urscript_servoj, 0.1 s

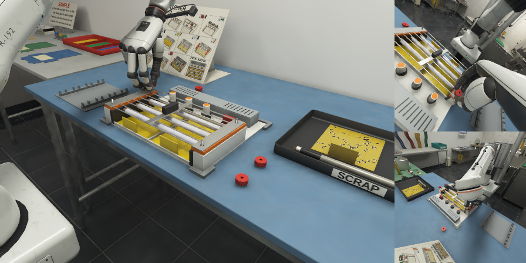R joints -18 48 55 -60 152 124, 598 164 82, 0 -2 -100, -98 -20 1, 16, tips 20 48 176, 34 84 177, 8 87 178, -15 61 79, -31 60 72. Torso joints 416. Base. Camera 77 -471 380, 66 55 -50, 65 -76 1
servoj([-0.3120, 0.8333, 0.9592, -1.0452, 2.6532, 2.1598])
rq_move(225)
set_thumb([0.020, 0.048, 0.176])
set_index([0.034, 0.084, 0.177])
set_middle([0.008, 0.087, 0.178])
set_ring([-0.015, 0.061, 0.079])
set_little([-0.031, 0.060, 0.072])
set_torso([0.416])
set_base([0.000, 0.000, 0.0000])

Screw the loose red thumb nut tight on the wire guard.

servoj([-0.3110, 0.8346, 0.9571, -1.0459, 2.6562, 2.1622])
set_thumb([0.020, 0.047, 0.176])
set_index([0.034, 0.085, 0.177])
set_middle([0.008, 0.088, 0.178])
set_little([-0.030, 0.059, 0.072])
set_base([0.000, 0.000, -0.0001])
